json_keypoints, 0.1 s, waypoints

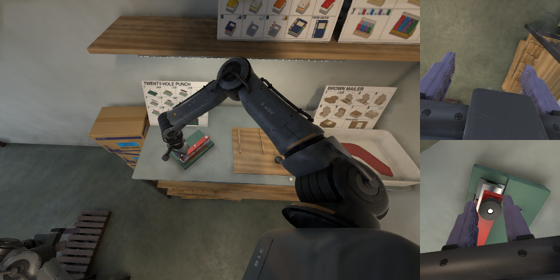R 523 -247 111, 0 0 -100, 96 30 0, 36. L 603 303 151, 0 0 -100, 58 -82 0, 94. Base. Camera 199 -57 811, 30 -44 -85, -82 -57 0
{"right": {"points": [523.1, -246.8, 230.6, 496.2, -255.5, 110.7, 549.9, -238.9, 110.6]}, "left": {"points": [603.4, 302.6, 270.6, 636.2, 256.3, 150.6, 570.6, 349.5, 150.7]}, "base": [0.0, 0.0, 0.000]}

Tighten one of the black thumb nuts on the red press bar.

{"right": {"points": [523.5, -247.3, 232.1, 504.7, -257.1, 112.1, 542.5, -238.0, 112.1]}, "left": {"points": [603.0, 302.8, 271.7, 635.9, 256.5, 151.6, 570.3, 349.7, 151.8]}, "base": [-0.3, -0.1, 0.000]}
